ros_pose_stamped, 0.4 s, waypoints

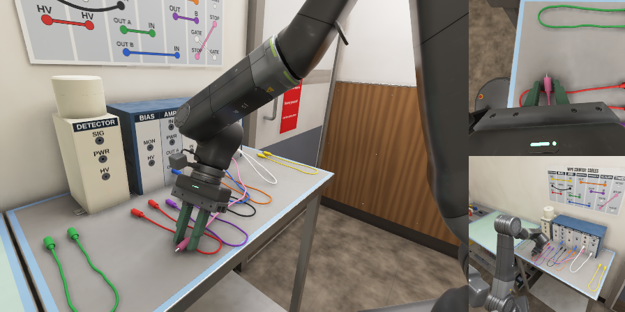R 465 -257 17, 34 37 -86, 73 -69 -1, 27. Base. Camera 450 134 345, -18 -92 -36, -98 18 3
pose: {position: {x: 0.4648, y: -0.2571, z: 0.0166}, orientation: {x: -0.887, y: -0.382, z: -0.237, w: 0.107}}
gripper: {position: 0.0274}
base: {forward: 0.0000, left: 0.0000, turn_left: 0.000}

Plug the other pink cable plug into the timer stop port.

pose: {position: {x: 0.4641, y: -0.2568, z: 0.0151}, orientation: {x: -0.887, y: -0.383, z: -0.236, w: 0.106}}
gripper: {position: 0.0000}
base: {forward: 0.0001, left: -0.0001, turn_left: 0.000}
